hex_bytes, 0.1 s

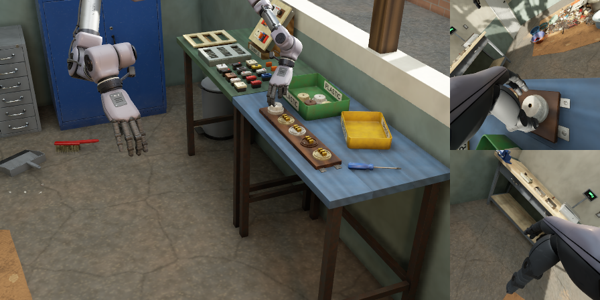R -251 734 1308, 0 100 0, 59 0 -81, 96, tips 15 -12 123, 26 105 124, 5 106 125, -16 106 122, -40 102 103. L 205 989 2099, 1 100 0, 47 -1 88, 61, tips 15 -8 124, 24 -85 126, 5 -85 125, -11 -40 66, -27 -38 60. Base. Camera 1820, 0 50 86, 100 0 0

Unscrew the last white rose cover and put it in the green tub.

80080080080080080000080080080080080080080080080080080080080080080080280482D7F6807A6B5CB800800800800800800800800800800800800800800800800800800
